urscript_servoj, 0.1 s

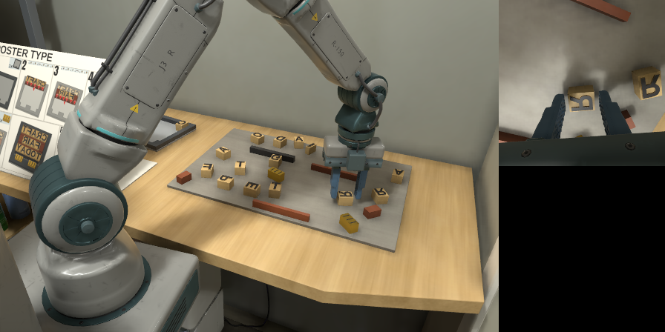R joints 43 32 -3 103 1 45 -61, 415 -360 36, -1 -1 -100, 25 -97 0, 39. Torso joints 485. Base. Camera -306 -354 503, 83 24 -51, 28 -96 2
servoj([0.7535, 0.5503, -0.0458, 1.8047, 0.0230, 0.7869, -1.0601])
rq_move(164)
set_torso([0.485])
set_base([0.000, 0.000, 0.0000])

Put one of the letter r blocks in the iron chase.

servoj([0.7535, 0.5516, -0.0457, 1.8046, 0.0231, 0.7859, -1.0602])
rq_move(176)
